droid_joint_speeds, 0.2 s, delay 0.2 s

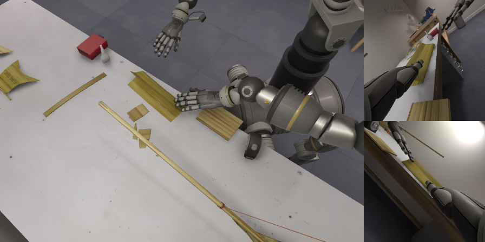R joints 26 47 -51 92 -85 20 122, 509 -146 751, 22 29 -93, 55 76 36, 22, tips 46 87 62, 22 116 86, 3 128 86, -15 122 82, -33 103 71. L joints 5 40 -41 115 -8 -43 46, 445 131 757, 22 -7 -97, -93 29 -23, 25, tips 46 -87 63, 22 -121 81, 4 -128 86, -15 -121 82, -34 -103 72. Torso joints 256. Camera 578 566 1466, -8 -48 -87, -99 14 1

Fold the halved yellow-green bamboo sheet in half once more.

[-0.09, 0.00, 0.01, 0.02, 0.01, -0.10, -0.03, 0.71, 0.000, 0.000, 0.000, 0.000, 0.000, 0.000, 0.000, 0.000, 0.000, 0.000, 0.000, 0.000, 0.000, 0.000, 0.000, 0.01, -0.09, 0.00, -0.30, -0.06, 0.24, 0.00, 0.69, 0.000, 0.000, 0.000, 0.000, 0.000, 0.000, 0.000, 0.000, 0.000, 0.000, 0.000, 0.000, 0.000, 0.000, 0.000, 0.000]
